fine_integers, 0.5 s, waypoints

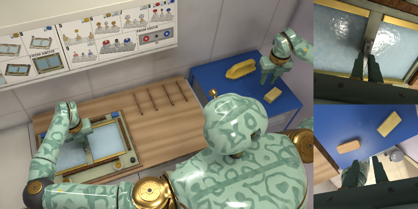R 399 -366 1060, 0 0 -100, -25 -97 0, 28. L 471 389 901, -5 -10 -99, 1 -99 10, 11. Base. Camera -158 325 1938, 55 -21 -81, -35 -94 1
39929,-36634,105967,31161,-3957,44,2828,47097,38934,90119,30382,78,-818,1071,0,0,0

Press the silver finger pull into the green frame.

39946,-36635,105955,31162,-3959,40,2828,47140,38804,89825,31440,-74,111,0,-3,2,2
